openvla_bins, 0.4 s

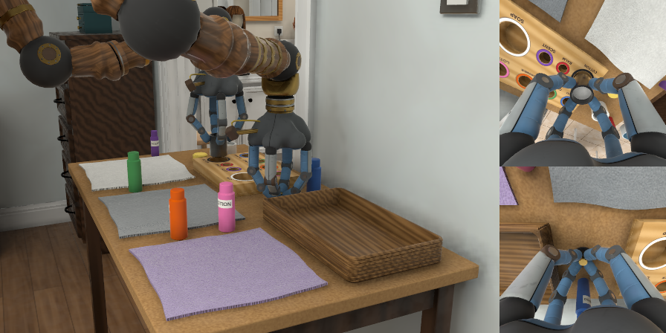R 63 58 1195, 0 96 27, 35 -26 90, 13, tips 0 -15 177, 16 0 176, 0 17 177, -16 0 176. L -83 -80 1445, 1 96 27, -98 6 -21, 39, tips 0 29 178, 31 0 178, 0 -29 178, -28 0 178. Base. Camera 408, 0 -96 -27

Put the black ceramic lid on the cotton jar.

128 128 128 128 128 128 0 128 128 128 128 128 128 128 128 128 128 128 128 128 130 128 128 128 128 32 128 128 128 128 128 128 128 128 128 128 128 128 128 128 128
